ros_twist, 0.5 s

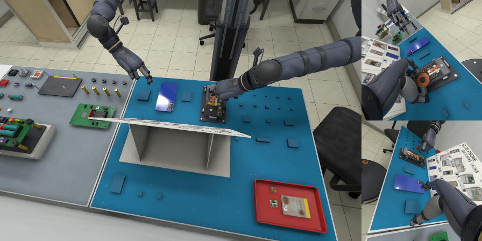R 353 -332 113, 0 1 -100, 29 96 1, 94, tips 15 -8 124, 24 101 126, 6 102 125, -10 40 66, -21 39 60. L 342 27 64, -14 -1 -99, -12 99 1, 25, tips 16 -19 107, 16 -74 108, 6 -45 62, -10 -42 56, -22 -42 51. Base. Camera 803 6 649, -46 -18 -87, -27 96 -5

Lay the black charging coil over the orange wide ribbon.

right_twist: {linear: {x: 0.000, y: 0.000, z: 0.000}, angular: {x: 0.00, y: 0.00, z: 0.00}}
right_gripper: {position: 0.095}
right_thumb: {thumb_x: 0.000, thumb_y: 0.000, thumb_z: 0.000}
right_index: {index_x: 0.000, index_y: 0.000, index_z: 0.000}
right_middle: {middle_x: 0.000, middle_y: 0.000, middle_z: 0.000}
right_ring: {ring_x: 0.000, ring_y: 0.000, ring_z: 0.000}
right_little: {little_x: 0.000, little_y: 0.000, little_z: 0.000}
left_twist: {linear: {x: -0.026, y: -0.058, z: -0.046}, angular: {x: 0.00, y: 0.02, z: 0.01}}
left_gripper: {position: 0.010}
left_thumb: {thumb_x: 0.000, thumb_y: 0.000, thumb_z: 0.000}
left_index: {index_x: 0.000, index_y: 0.000, index_z: 0.000}
left_middle: {middle_x: 0.000, middle_y: 0.000, middle_z: 0.000}
left_ring: {ring_x: 0.000, ring_y: 0.000, ring_z: 0.000}
left_little: {little_x: 0.000, little_y: 0.000, little_z: 0.000}
cmd_vel: {linear: {x: 0.000, y: 0.000}, angular: {z: 0.000}}
